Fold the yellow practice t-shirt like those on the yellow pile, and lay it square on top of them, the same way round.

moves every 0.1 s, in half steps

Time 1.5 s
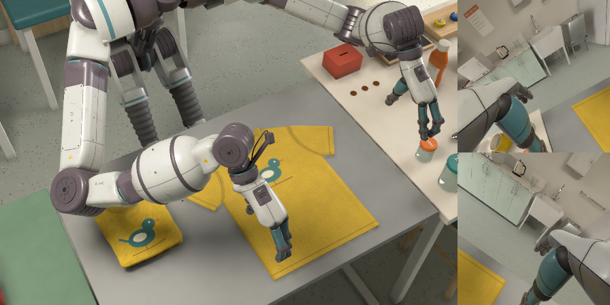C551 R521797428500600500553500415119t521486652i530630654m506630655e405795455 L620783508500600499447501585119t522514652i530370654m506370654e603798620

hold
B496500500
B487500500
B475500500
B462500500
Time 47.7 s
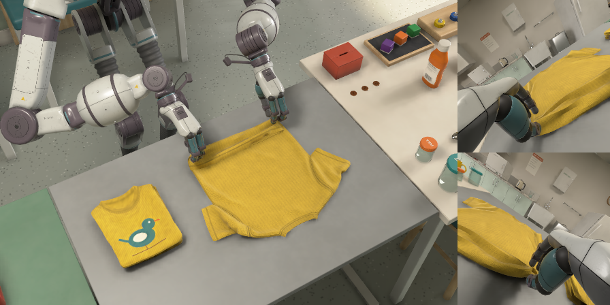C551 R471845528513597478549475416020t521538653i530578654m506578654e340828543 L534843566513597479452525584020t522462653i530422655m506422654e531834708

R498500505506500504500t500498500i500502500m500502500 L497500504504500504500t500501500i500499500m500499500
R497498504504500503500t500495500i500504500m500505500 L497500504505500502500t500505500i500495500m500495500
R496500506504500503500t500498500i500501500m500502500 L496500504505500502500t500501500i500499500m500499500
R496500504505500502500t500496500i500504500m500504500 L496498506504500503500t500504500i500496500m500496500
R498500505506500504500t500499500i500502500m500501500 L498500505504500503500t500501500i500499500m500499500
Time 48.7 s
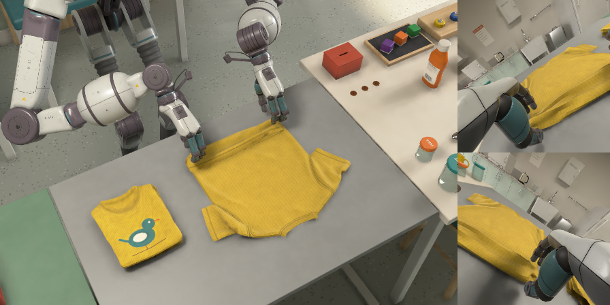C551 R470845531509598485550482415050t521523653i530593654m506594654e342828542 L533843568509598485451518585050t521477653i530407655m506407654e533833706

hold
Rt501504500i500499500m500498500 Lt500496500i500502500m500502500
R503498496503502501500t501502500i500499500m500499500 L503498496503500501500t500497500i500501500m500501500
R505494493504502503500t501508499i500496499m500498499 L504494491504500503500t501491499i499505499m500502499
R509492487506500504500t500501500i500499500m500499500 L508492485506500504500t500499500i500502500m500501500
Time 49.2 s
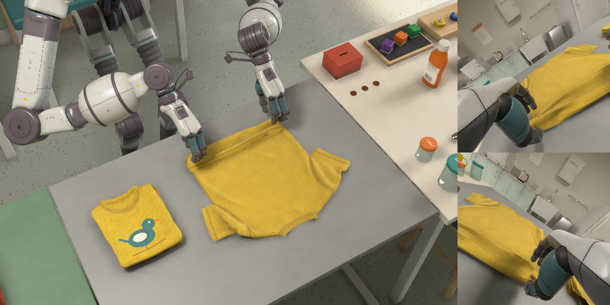C551 R470844530508599486549484414044t522528653i530591654m506592654e343828542 L534843567508599487450516585043t522472653i530410654m506408654e534833704

R512492483509498504500t500503500i500497500m500496500 L512494483509500504500t500497500i500504500m500505500
R514494479509500504500t499502501i500497501 L514494479509500504500t500498500i500504500
R513496478509500504500i500495500m500495500 L514496479507500505500t500497500i500505500m500505500
R514498479507500505500t500504500i500496500m500496500e521490483 L512500479507500505500t500497500i500505500m500505500
R514500479507500505500t500505500i500495500m500494500 L512502479507500505500t500497500i500504500m500505500
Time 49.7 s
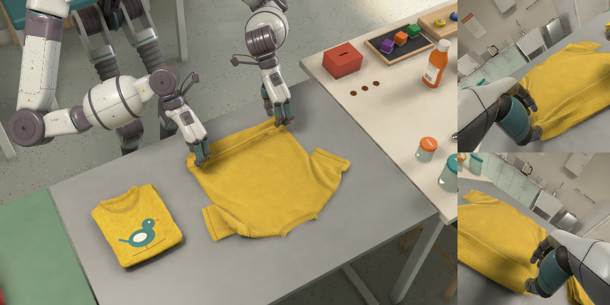C551 R474843525503600494550493414035t521531653i530586654m506586654e348826538 L537842562503600494450507586033t522469653i530416654m506415654e537833695

R514506479507500505500t500505500i500496500 L512506476509500504500t500497500i500505500m500505500
R513512478508500503500t500504500i500496500m500495500 L513510478509500504500t500497500i500504500m500505500
R514516479505500502500t500504500i500495500m500495500 L513514478506500504500t499497500i500504500
R512518483505500502500 L510518484504500503500t499496500
R506520490t500508498i500496499m500498499 L504520491t500499500
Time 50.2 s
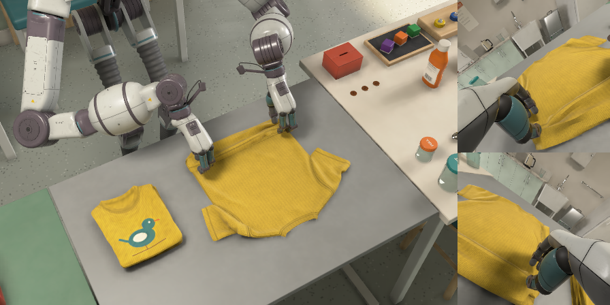C551 R477847520500600500550500413021t522537653i530579654m506579654e353826537 L540846557500600500450500587022t521464653i530422654m506421654e538833687

R502520495t500501500i500499500m500499500 L503520496t501490498i500507498m500504499
R499518498t500499500 L499518498500500500500t500499500i500500501m500501500
R500516500m500500501 L500516500t500494499i500503500m500502500
R500516500 L500514500t499503501i500497501m500498501
R500514500t500499500 L500514500t500504501i500498500
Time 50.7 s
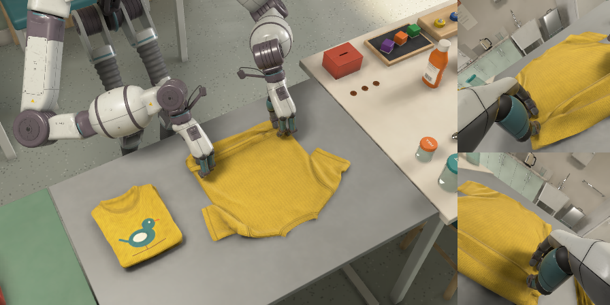C551 R477851520500600500550500414020t521538653i530579654m506578655e352827538 L540850557500600500450500587016t521460653i530424655m506422654e537834687

R500510500 L500512500
R500506500 L500508500t500504501
R500506500 Lt500505501
hold
Rt500498501
Lt501506502
Rt500496501i500502500m500502500 Lt501508502i500498500m500498500
R498506501t500495501m500503500 L499506503t501509502
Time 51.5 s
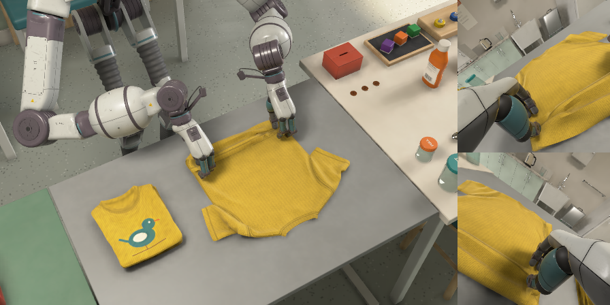C551 R477852520500600500550500413020t521538653i530579654m506579655e352827539 L540850556500600500450500587020t521462653i530421655m506421655e537834687

R497506504i500501500m500501500 L498506505t501507501i500499500m500499500
R496504506t500492500i500503500m500504500 L496506506t501510501i500496500m500497500
R496504506t500493500i500501500m500501500 L496506506t500507501i500499500m500499500
R496504506t500490500i500504500m500504500 L496506506t500510500i500496500m500497500
R496504506i500502500m500501500 L499506507t500507500i500499500m500499500
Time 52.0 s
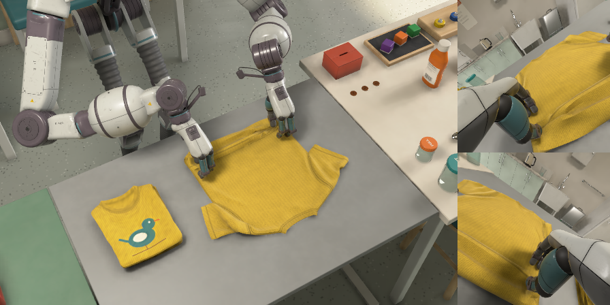C551 R476852521500600500550500413029t521533653i530582654m506582655e351828539 L539850558500600500450500587030t521468654i530418655m506418655e537834688

Rt500490501i500505500m500505500e496496497 L499506507t500510500i500496500m500496500
R498504505i500502500m500502500 L496506506t500507500i500499500m500498500
R496504506t500490501i500505500m500505500 L496506506t500509500i500496500m500495500
R496504506t500493500i500502500m500502500 L496506506t500506500i500498500m500498500
R496504506t500491500i500505500m500505500 L496506506t501508500i500495500m500495500
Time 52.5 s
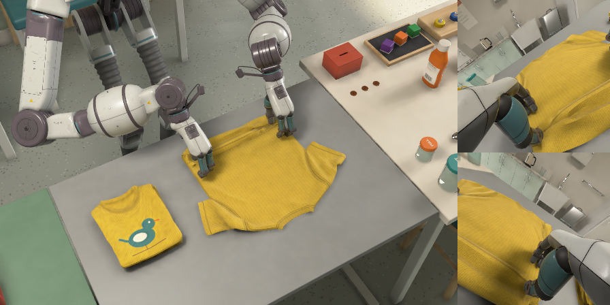C551 R476852522500600500550500413044t521524653i530588654m506588655e350827539 L538850559500600500450500587042t521476653i530413655m506413655e537834690

R496506506t500494500i500502500m500502500 L496506506t501506500i500497500m500497500
R496504506t500492500i500505500m500505500 L496506506t501508500i500494500m500494500
R497504508t500494500i500503500m500503500 L496504506t500506501i500497500m500497500
Rt500492500i500505500m500506500 L496504506t500508501i500495500m500495500
R499504507t500495500i500502500m500503500 L496504506t500505501i500497500m500498500
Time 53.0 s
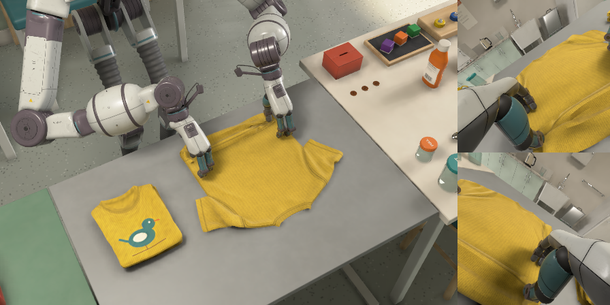C551 R475852523500600500550500413056t521517653i530594655m506594655e350828539 L537850560500600500450500587055t521482653i530407655m506407655e536834691

R497504508t501493500i500505500m500505500 L496506506t500507500i500495500m500495500
R497504508t501495500i500503500m500503500 L496506506t501505500i500498500m500498500
R496504506t501493500i500506500m500505500 L497506508t501507500i500495500m500495500
R496504506t500496500i500503500m500502500 L497506508t501505500i500498500m500498500
R496504506t500494500i500505500m500505500 L496504506t500507500i500495500m500495500
